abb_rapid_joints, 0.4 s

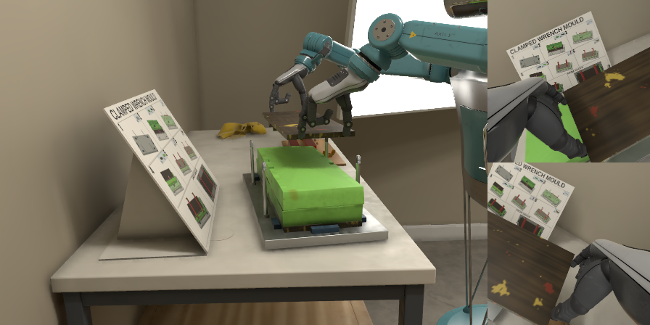R joints 110 35 -79 88 77 -66 55, 655 -103 978, -4 33 -94, 99 11 0, 54, tips 7 0 123, 11 95 125, 6 44 73. L joints 118 65 -88 108 78 -66 64, 597 272 978, 6 -33 -94, -98 -18 0, 53, tips 8 -1 124, 11 -95 125, 6 -44 73. Torso joints 167. Base. Camera 702 1174 1136, 7 -97 -24, -100 -6 -5
T_ROB_R: MoveAbsJ [110.1,35.3,-79.5,87.8,77.1,-65.7,54.9], vmax, fine, tool0;
T_ROB_R: g_MoveTo 54.0;
T_ROB_R: Set_thumb [6.5,0.4,123.5];
T_ROB_R: Set_index [11.3,94.9,124.5];
T_ROB_R: Set_middle [6.2,43.8,73.4];
T_ROB_L: MoveAbsJ [117.9,64.6,-87.8,107.8,77.8,-66.0,63.6], vmax, fine, tool0;
T_ROB_L: g_MoveTo 53.2;
T_ROB_L: Set_thumb [7.6,-0.9,124.2];
T_ROB_L: Set_index [11.2,-94.7,125.2];
T_ROB_L: Set_middle [6.1,-43.6,72.8];
Set_torso [167.3];
Set_base [0.0,0.0,0.0];

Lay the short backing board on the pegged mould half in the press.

T_ROB_R: MoveAbsJ [111.3,20.5,-81.3,79.5,73.4,-65.0,61.6], vmax, fine, tool0;
T_ROB_R: g_MoveTo 52.2;
T_ROB_R: Set_thumb [14.8,-0.1,124.7];
T_ROB_R: Set_index [15.3,92.8,125.4];
T_ROB_R: Set_middle [6.2,43.8,73.5];
T_ROB_L: MoveAbsJ [117.0,71.6,-87.0,98.9,85.8,-62.9,45.6], vmax, fine, tool0;
T_ROB_L: g_MoveTo 52.4;
T_ROB_L: Set_thumb [15.9,-1.2,124.8];
T_ROB_L: Set_index [15.4,-92.7,126.2];
T_ROB_L: Set_middle [6.1,-43.6,73.2];
Set_base [-0.1,0.0,0.0];
